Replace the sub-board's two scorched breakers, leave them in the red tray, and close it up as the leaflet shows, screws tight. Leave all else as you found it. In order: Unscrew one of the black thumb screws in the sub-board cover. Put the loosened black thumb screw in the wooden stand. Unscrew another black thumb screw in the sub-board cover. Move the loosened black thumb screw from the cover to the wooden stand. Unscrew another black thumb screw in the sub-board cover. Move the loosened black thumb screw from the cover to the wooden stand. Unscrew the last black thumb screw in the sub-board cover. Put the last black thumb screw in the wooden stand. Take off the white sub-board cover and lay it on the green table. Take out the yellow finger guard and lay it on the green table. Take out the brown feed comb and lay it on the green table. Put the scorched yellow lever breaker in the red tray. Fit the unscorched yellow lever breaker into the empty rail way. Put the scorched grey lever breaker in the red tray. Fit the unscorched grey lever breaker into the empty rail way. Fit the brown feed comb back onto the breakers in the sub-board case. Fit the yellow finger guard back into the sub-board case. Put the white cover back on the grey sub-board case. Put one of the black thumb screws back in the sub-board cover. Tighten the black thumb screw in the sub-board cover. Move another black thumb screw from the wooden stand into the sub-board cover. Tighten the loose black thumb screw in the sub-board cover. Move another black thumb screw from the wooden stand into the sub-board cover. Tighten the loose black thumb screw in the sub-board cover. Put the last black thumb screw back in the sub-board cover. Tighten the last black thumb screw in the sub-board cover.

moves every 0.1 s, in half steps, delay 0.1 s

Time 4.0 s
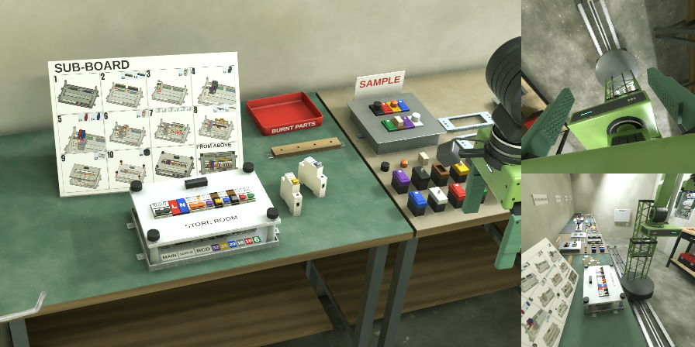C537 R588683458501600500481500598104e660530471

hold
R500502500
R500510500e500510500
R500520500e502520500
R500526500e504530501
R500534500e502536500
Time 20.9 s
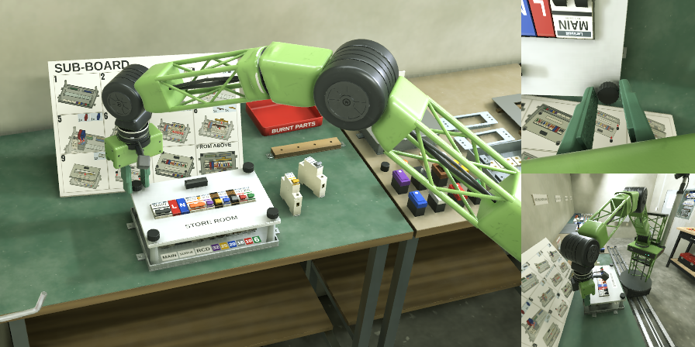C537 R447772584500600500415500448030e550675544

R500500500500578500500
R500500500500578500500
R500500500500580500500
R500500500500580500500
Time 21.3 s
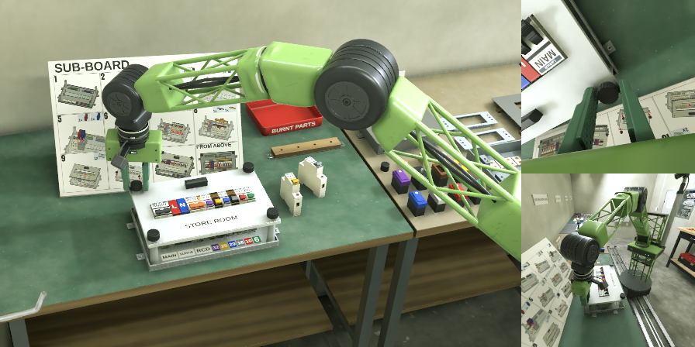C537 R447773584500600500401500514030e550675544

R500500500500578500500
R500500500500578500500
R500500500500578500500
R500500500500578500500
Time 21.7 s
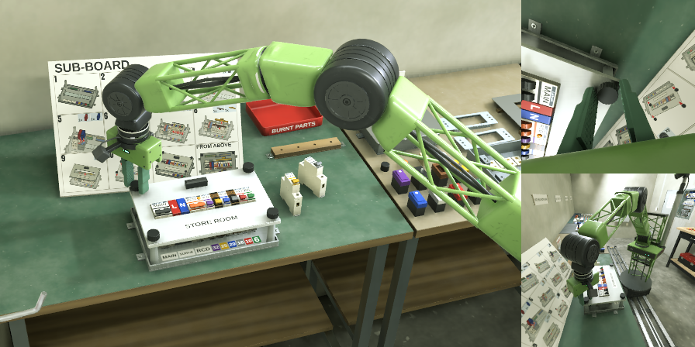C537 R447773584500600500427500568030e550674544

R500500500500580500500
R500500500500580500500
R500500500500578500500
R500500500500578500500
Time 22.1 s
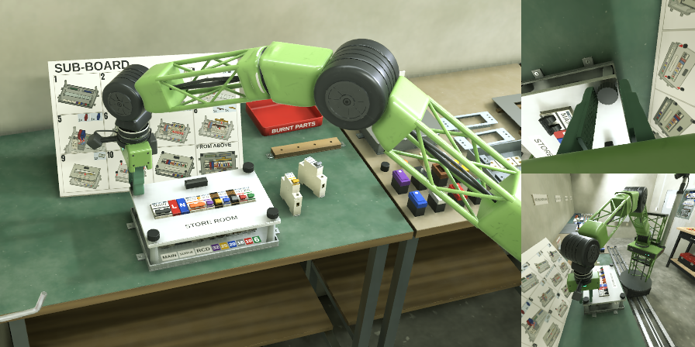C537 R447773584500600500479500598030e550674544

R500498500500580500500
R500500500500580500500
R500500500500578500500
R500500500500578500500
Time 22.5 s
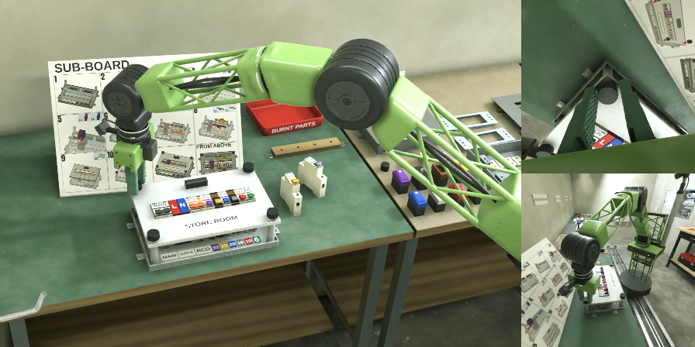C537 R447773584500600500539500592030e550674544

R500500500500578500500
R500500500500580500500
R500500500500580500500
R500500500500578500500
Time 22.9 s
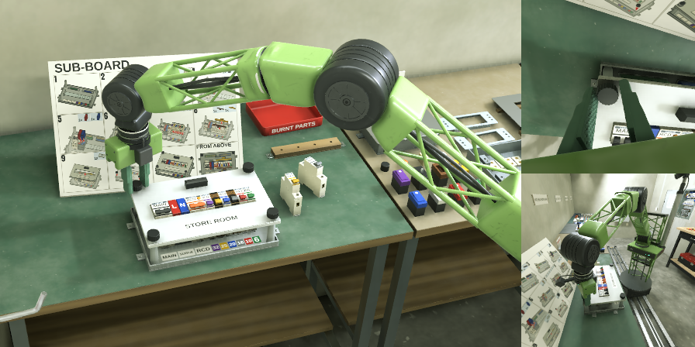C537 R447772584500600500585500553030e550674544

R500500500500578500500
R500500500500578500500
R500500500500580500500
R500500500500580500500
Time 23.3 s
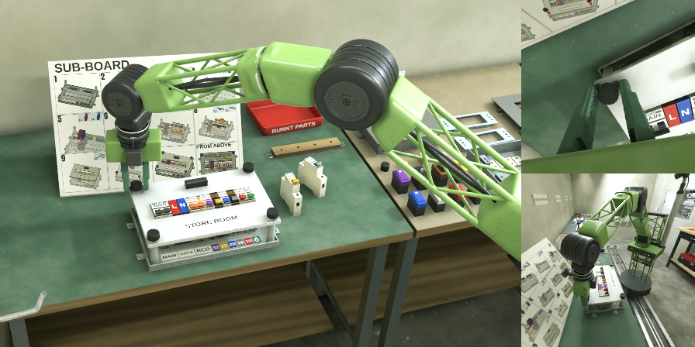C537 R447772584500600500600500503030e550675544

R500500500500578500500
R500500500500578500500
R500500500500580500500
R500500500502580500500
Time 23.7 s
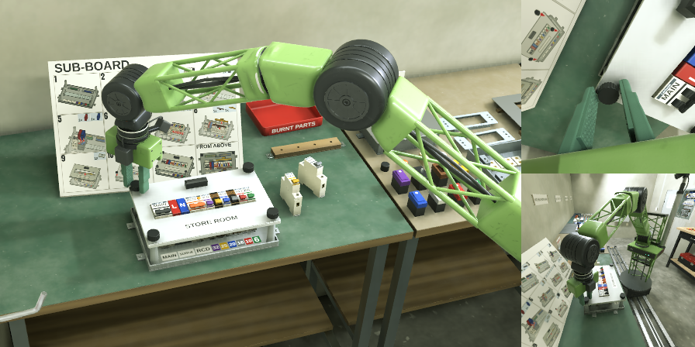C537 R447772584500600500579499439030e550675544

R502500500502578500500
R500500498500578500500
R500500500500578500500
R500500500500578500500
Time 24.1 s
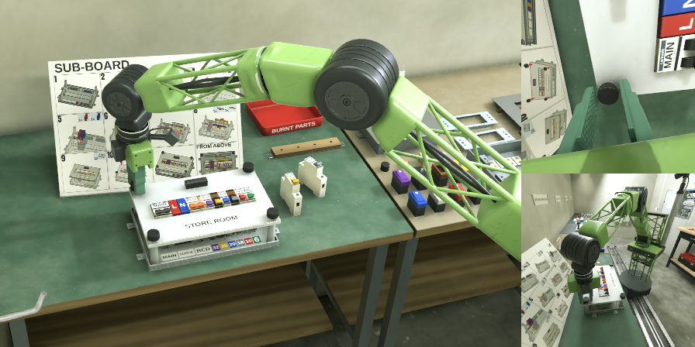C537 R447772584501600500530500405030e550674544

R500500500500580502500
R500500500500574502500
R500500500500544500500
hold
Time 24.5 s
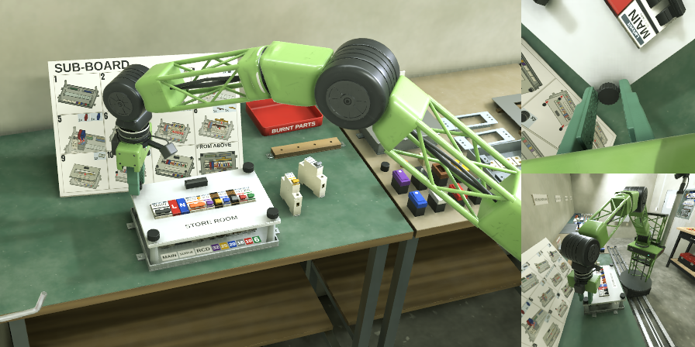C537 R447772584500600500481500402030e550674544

R500500500500502500500
hold
hold
R500500500500466500480
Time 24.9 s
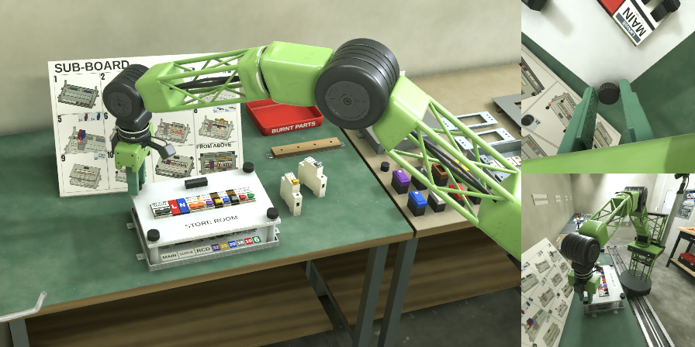C537 R447772584500600500480500402030e550674544

R500500500500432500500
R500500500500422500500
R500500500500422500500
R500500500500420500500
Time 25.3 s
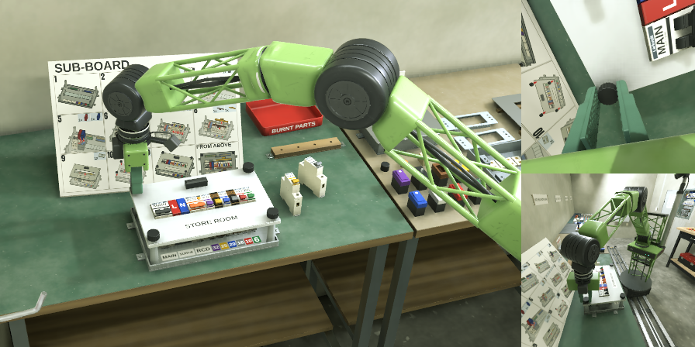C537 R447772584500600500535500406023e550674544

R500500500500420500500
R500500500500422500500
R500500500500422500500
R500500500500420500500
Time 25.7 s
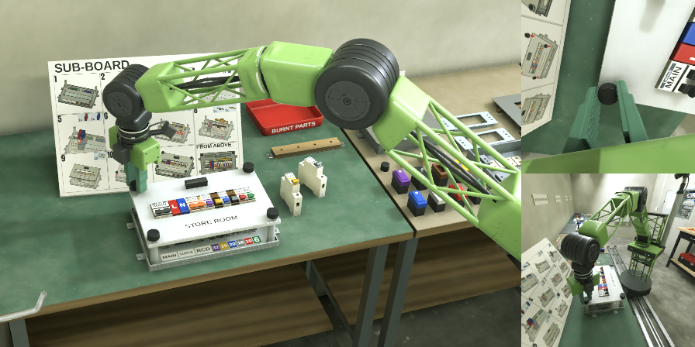C537 R447772584500600500582500443023e550674544

R500500500500420500500
R500500500500422500500
R500500500500422500500
R500500500502420500500
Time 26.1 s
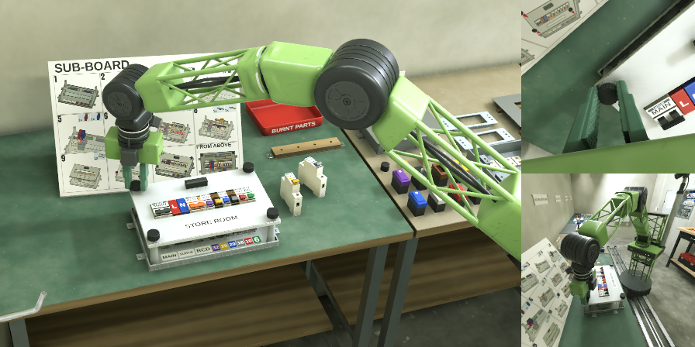C537 R447772584500600500600500493023e550674544

R500500500502420500500
R500500498500422500500
R502500500500422500500
R502500500500420500500
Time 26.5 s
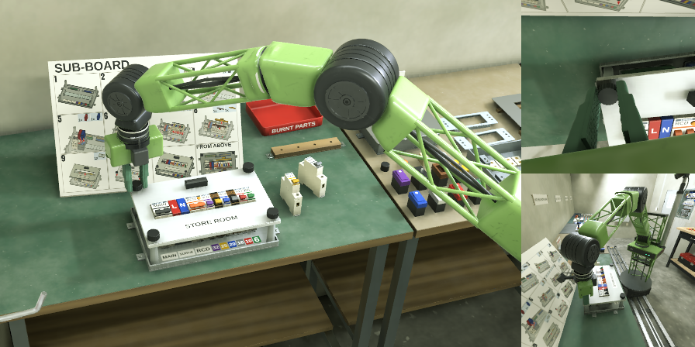C537 R447772584500600500582500557023e550674544

R502500500500420500500
R502500498500422500500
R502500498500422500500
R502500500500420500500
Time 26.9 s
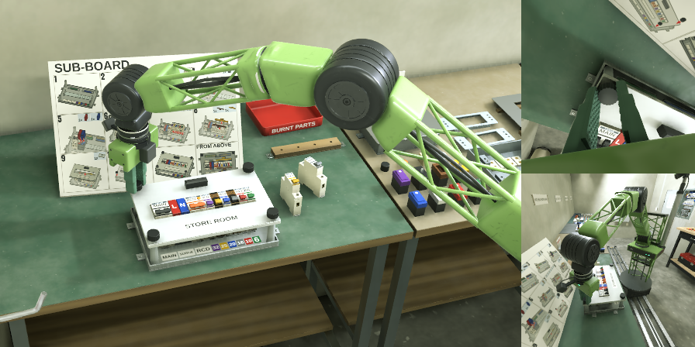C537 R447772584500600500541500591023e550674544

R502500500500420500500
R502500500500422500500
R502500500500422500500
R502500500500420500500
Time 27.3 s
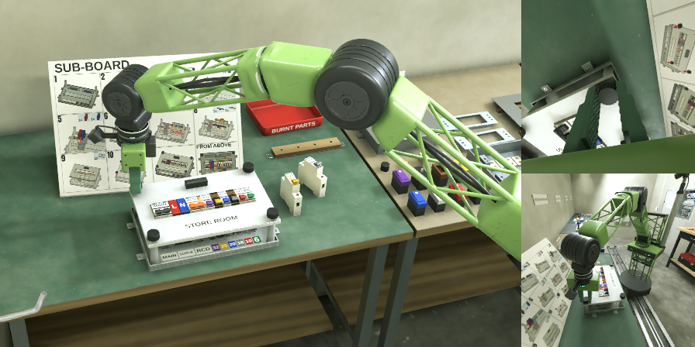C537 R447772584500600500482500598023e550674544

R502500500500420500500
R502500500500422500500
R502500500500422500500
R502500502500420500500
